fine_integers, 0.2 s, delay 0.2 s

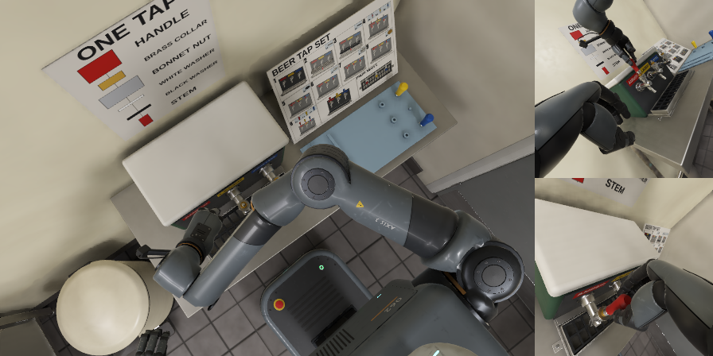R 475 105 1059, 1 0 -100, 43 -90 0, 21, tips 16 27 124, 25 65 125, 6 63 124, -13 42 57. L 331 371 976, 37 -39 -84, -61 59 -53, 22, tips 17 -27 123, 25 -66 124, 6 -66 125, -14 -66 121. Base. Camera 316 44 2107, 15 -13 -98, -65 -76 0
47524,10545,105915,30645,6845,76,2052,1583,2696,12371,2512,6481,12489,560,6316,12424,-1343,4152,5698,33097,37075,97637,-10966,26189,-7690,2200,1653,-2736,12316,2524,-6595,12448,560,-6576,12490,-1430,-6618,12103,0,0,0

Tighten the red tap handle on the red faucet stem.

47521,10690,105956,30627,6869,89,2556,1669,2555,12371,2508,6734,12486,560,6726,12431,-1343,4052,6098,33027,37123,97608,-10962,26185,-7694,2218,1676,-2675,12290,2481,-6604,12445,560,-6560,12467,-1400,-6588,12100,-1,0,2
